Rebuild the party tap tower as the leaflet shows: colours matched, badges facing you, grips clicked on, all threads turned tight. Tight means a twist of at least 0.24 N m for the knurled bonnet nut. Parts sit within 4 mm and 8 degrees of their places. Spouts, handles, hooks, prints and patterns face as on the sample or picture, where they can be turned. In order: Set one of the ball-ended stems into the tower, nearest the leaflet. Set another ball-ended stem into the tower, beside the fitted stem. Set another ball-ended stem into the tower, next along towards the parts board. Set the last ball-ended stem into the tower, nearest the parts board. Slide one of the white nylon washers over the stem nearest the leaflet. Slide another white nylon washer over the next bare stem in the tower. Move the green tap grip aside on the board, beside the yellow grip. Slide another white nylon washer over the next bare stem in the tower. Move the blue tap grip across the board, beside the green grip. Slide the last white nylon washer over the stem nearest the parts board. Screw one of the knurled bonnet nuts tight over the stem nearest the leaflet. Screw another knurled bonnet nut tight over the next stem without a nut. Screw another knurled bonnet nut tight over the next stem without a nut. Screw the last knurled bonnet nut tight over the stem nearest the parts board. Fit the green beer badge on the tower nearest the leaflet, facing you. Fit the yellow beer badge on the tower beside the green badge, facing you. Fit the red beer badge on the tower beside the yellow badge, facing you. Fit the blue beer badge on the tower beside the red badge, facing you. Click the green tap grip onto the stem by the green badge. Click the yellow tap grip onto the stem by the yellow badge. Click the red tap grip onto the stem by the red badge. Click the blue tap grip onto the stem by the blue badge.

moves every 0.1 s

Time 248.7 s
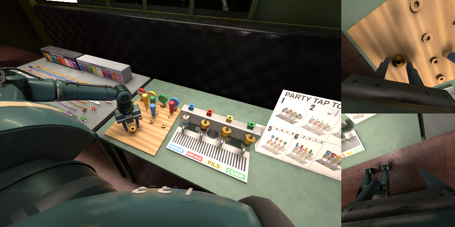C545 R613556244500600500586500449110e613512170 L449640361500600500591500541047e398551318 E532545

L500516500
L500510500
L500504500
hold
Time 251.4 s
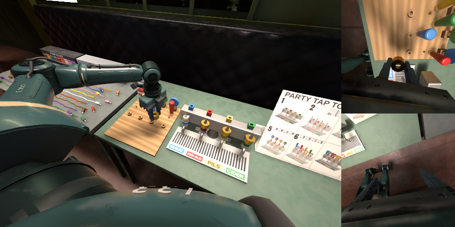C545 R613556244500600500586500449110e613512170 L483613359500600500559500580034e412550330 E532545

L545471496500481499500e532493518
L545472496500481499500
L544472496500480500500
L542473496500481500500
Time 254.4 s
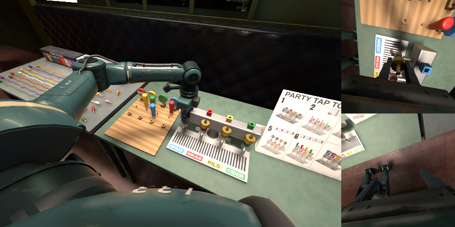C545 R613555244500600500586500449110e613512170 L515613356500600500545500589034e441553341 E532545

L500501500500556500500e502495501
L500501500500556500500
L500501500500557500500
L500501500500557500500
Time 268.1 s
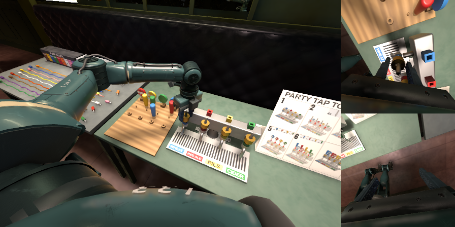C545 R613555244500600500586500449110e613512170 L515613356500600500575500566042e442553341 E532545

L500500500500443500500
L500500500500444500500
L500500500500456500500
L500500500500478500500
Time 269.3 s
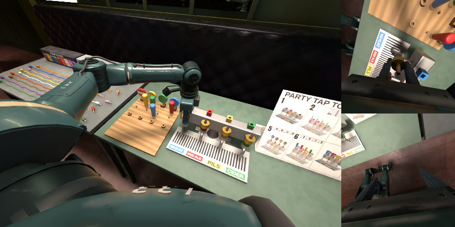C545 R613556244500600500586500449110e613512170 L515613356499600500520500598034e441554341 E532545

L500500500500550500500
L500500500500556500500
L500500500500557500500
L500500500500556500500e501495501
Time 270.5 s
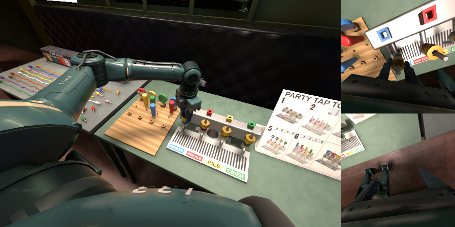C545 R613555244500600500586500449110e613512170 L515613356500600500541500409033e441550341 E532545

L500499500500556500500
L500499500500557500500e500497500
L500499500500557500500
L500499500500557501500
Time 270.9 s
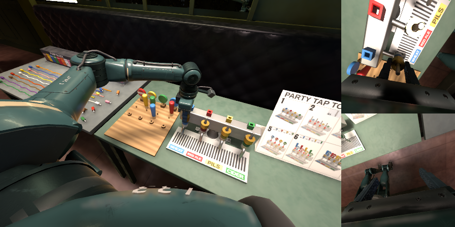C545 R613556244500600500586500449110e613512170 L515614356500600500461500408033e441550341 E532545

L500499500500556501500
L500499500500556501500e502494501
L500499500500557500500
L500499500500557500500
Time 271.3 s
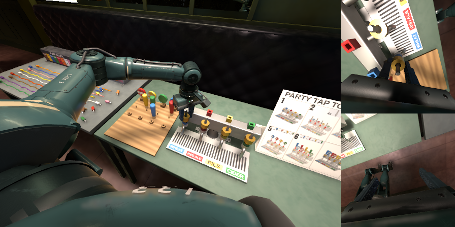C545 R613556244500600500586500449110e613512170 L515613356500600500406500466033e442548341 E532545

L500499500500556500500
L500499500500556500500
L500499500500557500500e500497500
L500499500500557500500
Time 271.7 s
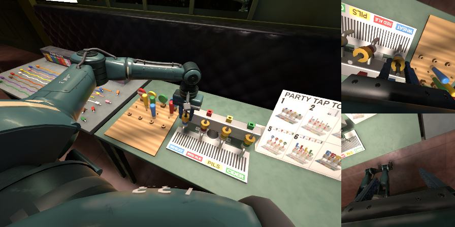C545 R613556244500600500586500449110e613512169 L515614356500600500411500546033e442549341 E532545

L500499500500557500500
L500499500500556500500
L500499500500544500500e502495501
L500499500500523500500
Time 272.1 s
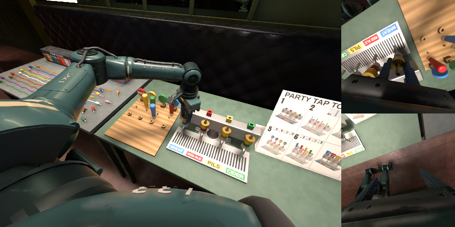C545 R613556244500600500586500449110e613512170 L515614356500600500459500591033e442547341 E532545

hold
hold
hold
L500499500500503500514
hold
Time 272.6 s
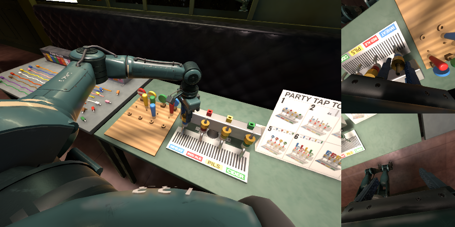C545 R613556244500600500586500449110e613512170 L515613356500600500461500592041e442547341 E532545

hold
hold
hold
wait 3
L500501500
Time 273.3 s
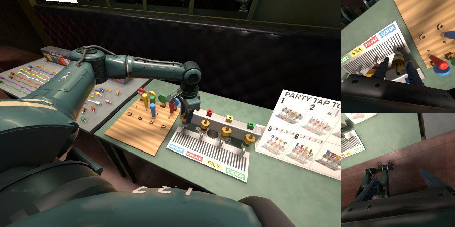C545 R613556244500600500586500449110e613512170 L515613356500600500463500593047e442547341 E532545

hold
hold
hold
L500500500501478500500
L500500500501457500500
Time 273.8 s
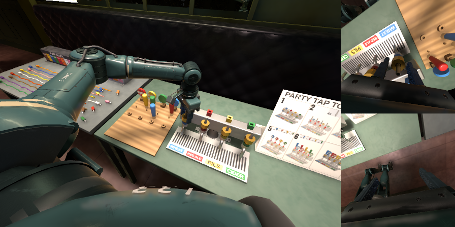C545 R613556244500600500586500449110e613512170 L515614356500600500460500592047e442547341 E532545

L500500500500448500500
L500500500500447500500
L500500500500447500500e500500500
L500500499500447500500
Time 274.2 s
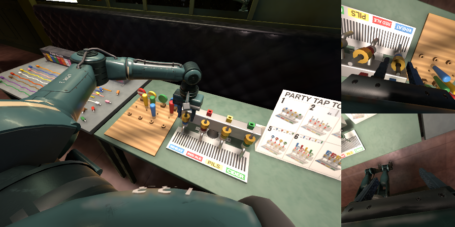C545 R613556244500600500586500449110e613512170 L515614356499600500405499531047e442548341 E532545

L500500500500447500500
L500500500500447500500
L499500500500447500500e499498500
L500500500500447500500
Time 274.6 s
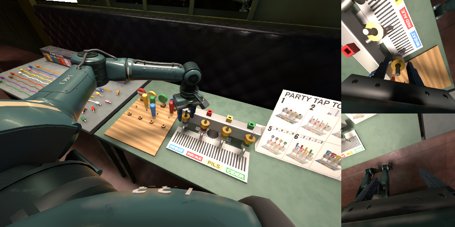C545 R613556244500600500586500449110e613512170 L515614356499600500410500455047e442549341 E532545

L500500500500447500500
L500501500500447500500
L500500501500447500500
L500499500500447500500e500500500
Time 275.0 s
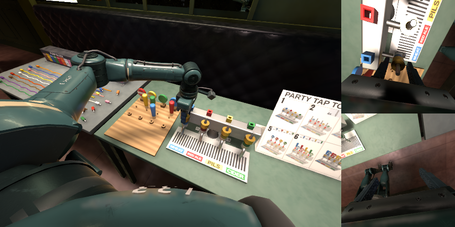C545 R613556244500600500586500449110e613512170 L515614356500600500467500406047e442550341 E532545

L500500500500447500500
L500500500500447500500
L500500500500447500500
L500500500500447500500e500500500
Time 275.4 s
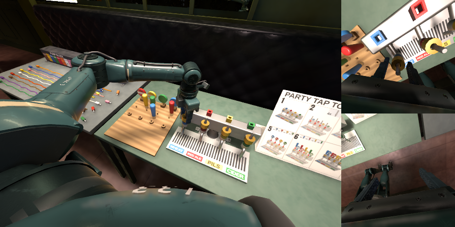C545 R613556244500600500586500449110e613512170 L515614356500600500542500409047e442551341 E532545

L500500500500447500500
L500500500500447500500
L500500500500447500500
L500500500500448500500e500501500
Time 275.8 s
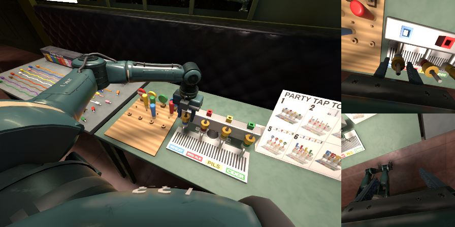C545 R613556244500600500586500449110e613512170 L515614356500600500594500465047e442552341 E532545

L500500500500448500500
L500500500500451500500
L500500500500468500500
hold
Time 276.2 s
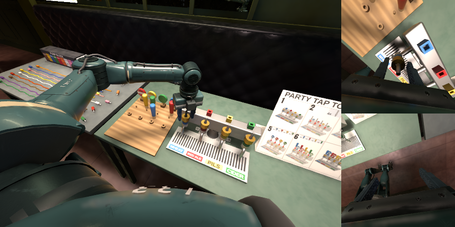C545 R613556244500600500586500449110e613512170 L515614356500600500597500525047e441552341 E532545

L500500500500498500500
hold
hold
L500495500
L500489500
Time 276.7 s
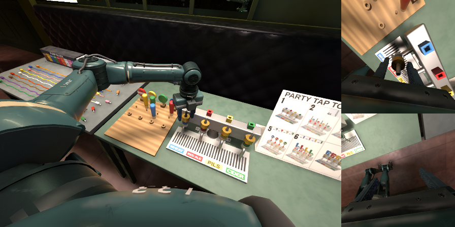C545 R613556244500600500586500449110e613512170 L515613356500600500595501530047e441552341 E532545

L500480500e498489501
L500473500e500485502
L500472500
L500477500
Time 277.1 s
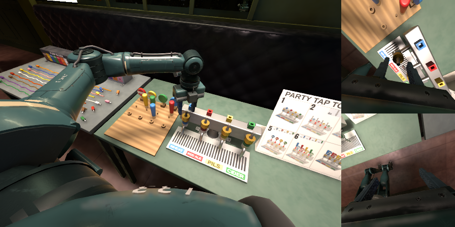C545 R613555244500600500586500449110e613512170 L514603356500600500595500530047e441547341 E532545

L500484500
L500490500
hold
hold
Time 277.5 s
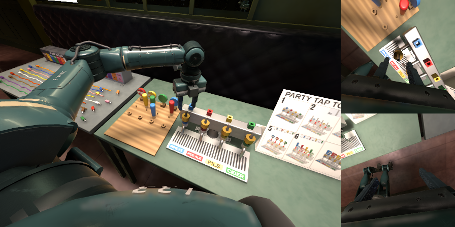C545 R613555244500600500586500449110e613511170 L514598356500600500595500530047e441545341 E532545

hold
B504502497
B515508489
B529515480
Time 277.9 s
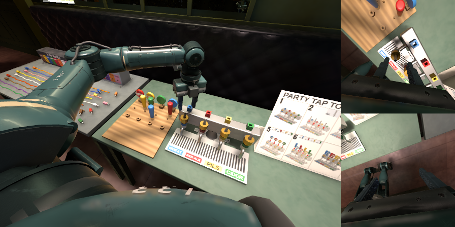C545 R613555244500600501586500449110e614512170 L515597357500600500595500530047e440545340 E532545

B539519473
B540520473
L501500500 B531516478
B516508489
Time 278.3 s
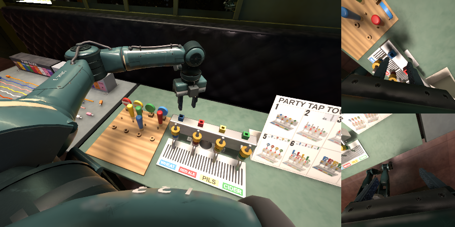C545 R613555244500600500586500449110e613511168 L515598356499600499595501530047e440545339 E532545

hold
hold
hold
hold
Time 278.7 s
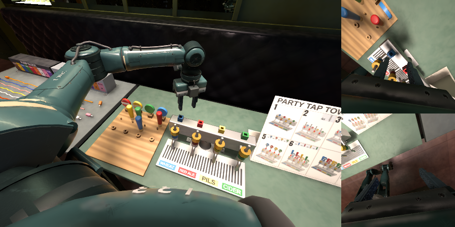C545 R613555244500600500586500449110e613512170 L515598356500600500595500530047e441545342 E532545

hold
hold
L499494500
L498489502500499500479
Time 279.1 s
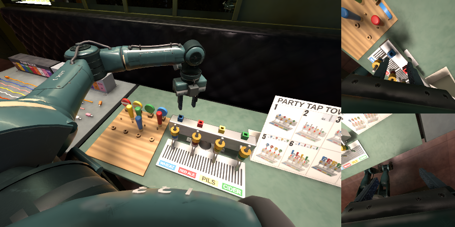C545 R613555244500600500586500449110e613512170 L514596356500600500595501530047e441545341 E532545

L491486507500494500500
L482488513500489500500
L474497518500485500500
L470508521500482500500
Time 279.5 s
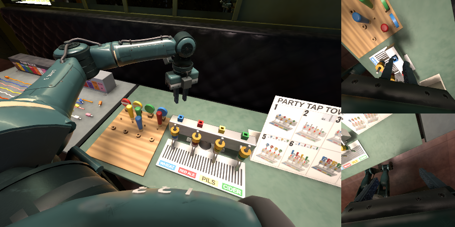C545 R613555244500600500586500449110e613512170 L506593362500600500589500546026e436543341 E532545

L469515522500481500500
L469516522500482500500
L469515522500482500500
L469515522500482500500e483502494
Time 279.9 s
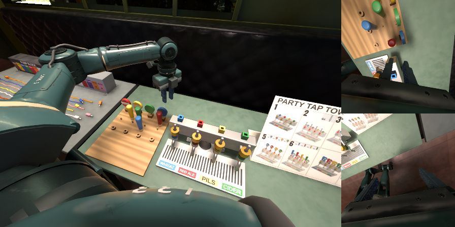C545 R613555244500600500586500449110e613512170 L493600371500600499573500568026e427546338 E532545

L470515521500482500500e484500494
L470515521500481500500
L469515522501481500500
L469515522501482501500
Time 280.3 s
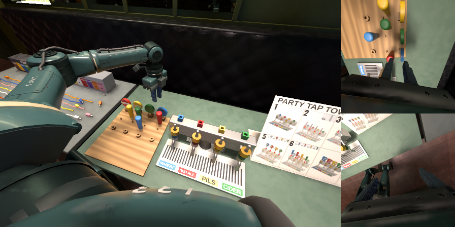C545 R613555244500600500586500449110e613511170 L480606380500600500552500586026e421547335 E532545

L471516520500483500500
L475518518500485500500
L480520514500488500500
L486521509501492500500
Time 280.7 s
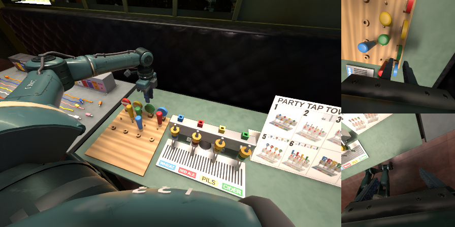C545 R613555244500600500586500449110e613511170 L471613387501600499535500594026e418549334 E532545

L493517505501496500500
L498511502
L500505500
L500502499
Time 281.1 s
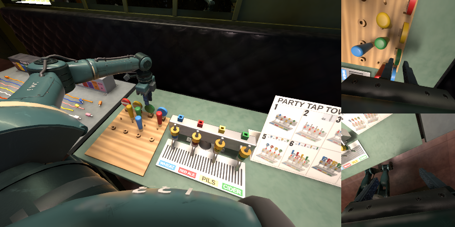C545 R613555244500600500586500449110e613511170 L469618388501600500531500595026e418551334 E532545

hold
hold
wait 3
L500507500
L501514500499501500500
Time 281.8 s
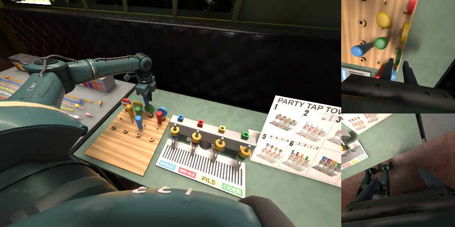C545 R613555244500600500586500449110e613511170 L469618388501600500531500595026e418551334 E532545

L501522500
L500524500
L500521499e504504501
L500513500
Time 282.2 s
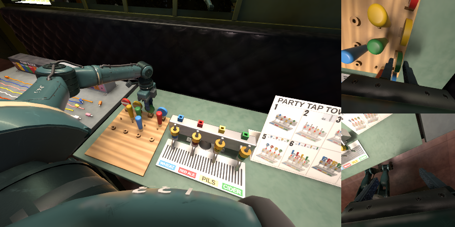C545 R613555244500600500586500449110e613511170 L469628388500600499532501595026e420554334 E532545

L500506501
L500502500
hold
L500499500501500500474
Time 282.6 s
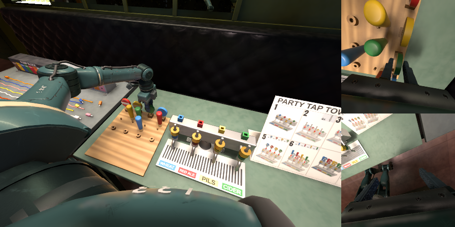C545 R613555244500600500586500449110e613512170 L469630388501600499532500595026e421555334 E532545

hold
L500500500500500500500
hold
hold
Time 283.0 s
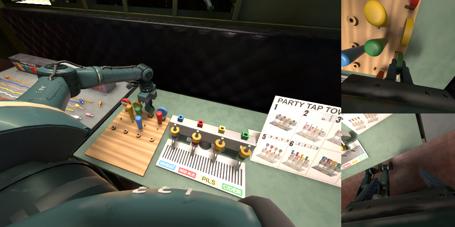C545 R613555244500600500586500449110e613512170 L469630388500600500532500595012e421555334 E532545

hold
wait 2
L500494500
L500485500
L500471501
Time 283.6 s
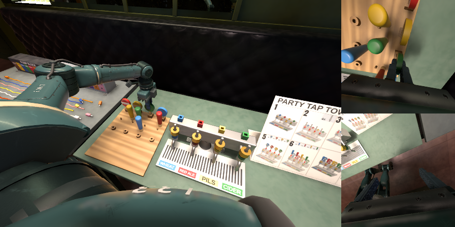C545 R613555244500600500586500449110e613512170 L469626388500600500532500595011e420554334 E532545

L500459500
L501449500
L503447499500502500500
L509454496500508500500
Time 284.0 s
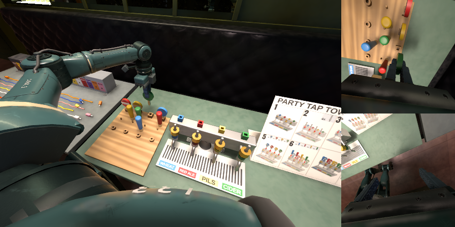C545 R613555244500600500586500449110e613512170 L470605387501600500535500594011e417548334 E532545

L516466491500514500500
L520480489499518500500e507491504
L521491488499519501500
L522496488500519500500
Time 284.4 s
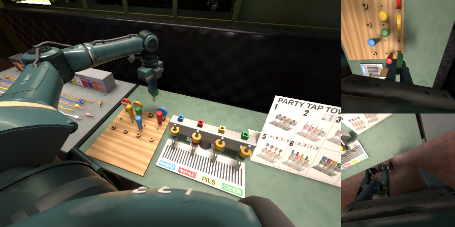C545 R613555244500600500586500449110e613511170 L477597384500600500555500584011e420544335 E532545

L522497488500519500500
L522497488500519500500
L521497488500519500500
L522496488500519500500
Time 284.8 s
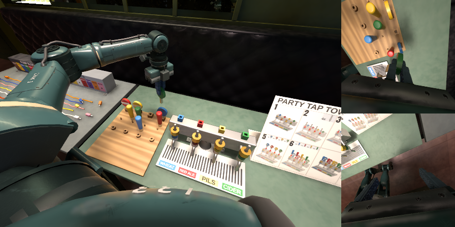C545 R613555244500600500586500449110e613511170 L487596378500600500578500562011e424544337 E532545

L522496488499519500500
L522496488499519499500
L521496488500519499500
L521496487500519500500
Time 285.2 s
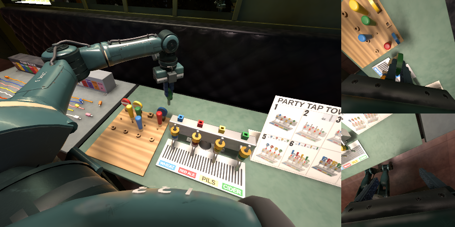C545 R613555244500600500586500449110e613511170 L497594373500600499592500538011e429544339 E532545

L522496488500520500500e514497504
L522496488500519500500e515496504
L522496488500519500500e516496504
L521497487500519500500
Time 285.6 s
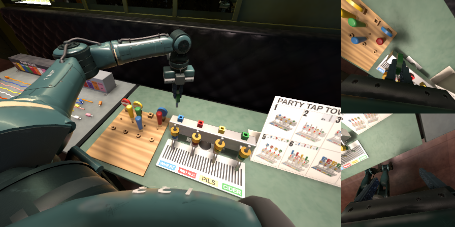C545 R613555244500600500586500449110e613512170 L506593368500600500599500510011e435543340 E532545

L521497487500519500500
L521496488500519499500
L522496488500519499500
L522496488500519500500
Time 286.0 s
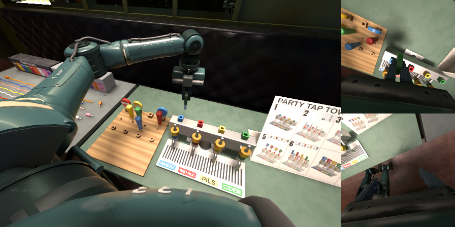C545 R613555244500600500586500449110e613512170 L515592363500600500598500482011e442543342 E532545

L522496488500519500500
L521496488500519500500
L521496488500519500500
L521496488500519500500
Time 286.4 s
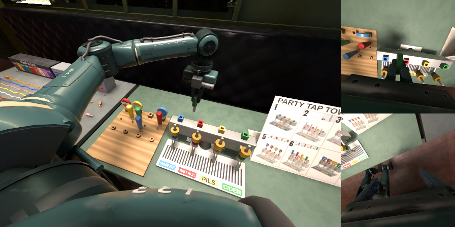C545 R613555244500600500586500449110e613512170 L524590358500600500589500455011e450542342 E532545

L521496488500519500500
L522496487500520500500
L522496487500520500500e519496499
L521497488500519500500e520496499
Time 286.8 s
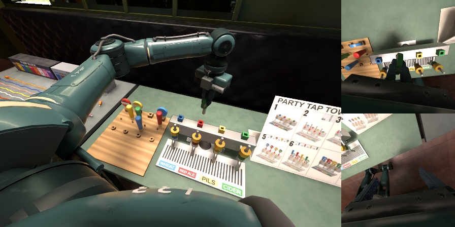C545 R613555244500600500586500449110e613512170 L533588352499600500573500431011e459541342 E532545

L521497488500519500500e520497498
L522496488500519499500e520497497
L522496488500519499500e520497497
L521496488500519500500e521498496
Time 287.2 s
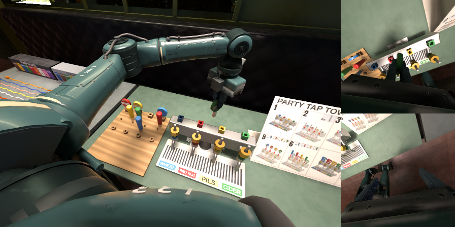C545 R613556244500600500586500449110e613512170 L543587348500600500551500414011e467541341 E532545

Re499499500 L521497488500519500500e521497495
L521497488500519500500
L521496488500519500500
L521495488500519500500
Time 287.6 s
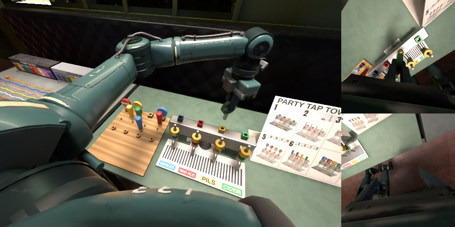C545 R613555244500600500586500449110e613511170 L552586343499600500525500403011e476539339 E532545

L521496488500519499500
L522496487500519499500
L522496487501519500500
L521496488501519500500
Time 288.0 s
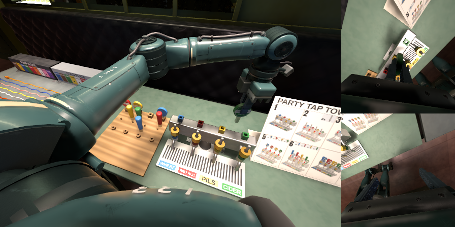C545 R613555244500600500586500449110e613511170 L561584337499600500496500400011e485538335 E532545

L521497488500519500500
L520499489500518500500
L519503489500517499500
L514512492500513499500
